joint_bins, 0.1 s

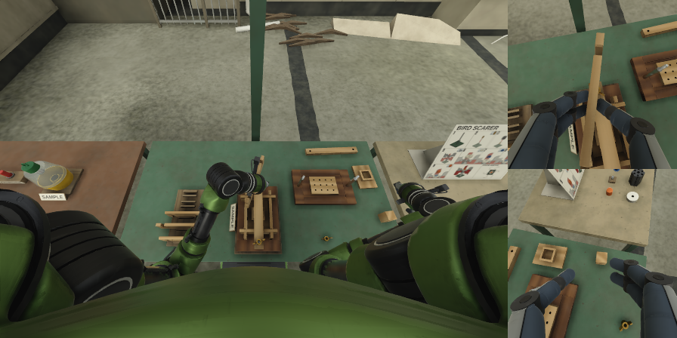R joints 65 -9 136 36 -91 98, 303 -557 243, 16 -50 -85, -95 -31 0, 50, tips 0 -34 146, 12 33 147, -12 33 147. L joints -34 -11 141 26 -92 106, 385 -3 246, 50 -7 -86, -27 -96 -8, 6, tips 0 12 145, 12 -11 146, -12 -11 146. Torso joints 708. Base. Head 0 62. Camera 96 2 875, 47 0 -88, 0 -100 0

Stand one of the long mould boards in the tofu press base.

128 128 128 128 128 128 102 128 128 128 128 128 128 128 128 128 123 135 119 135 127 117 0 128 128 128 128 128 128 128 128 128 128 128 128 128 128 128
